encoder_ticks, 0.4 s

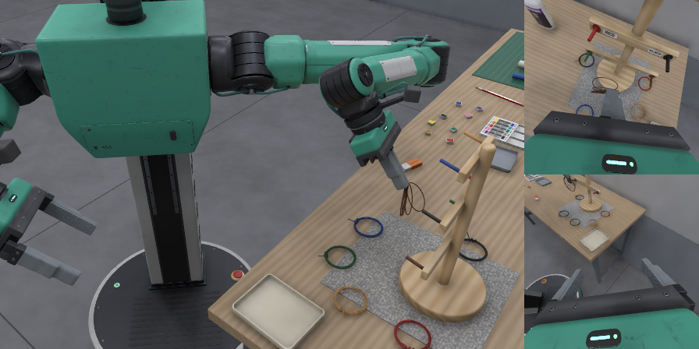R joints 59 25 -32 110 -94 87 -30, 562 -31 1110, 12 78 -62, 98 2 21, 110. L joints -43 85 61 141 -117 108 94, 394 498 1053, 35 49 -80, 83 -56 2, 0. Torso joints 591. Camera 1062 173 1611, -79 8 -61, 10 99 0
2717,2335,1681,3297,978,3035,1710,110,1556,3012,2737,3654,715,3280,3115,0,591

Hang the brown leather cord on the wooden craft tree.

2716,2336,1681,3298,978,3035,1710,110,1523,3272,2573,3629,687,3244,3496,0,591
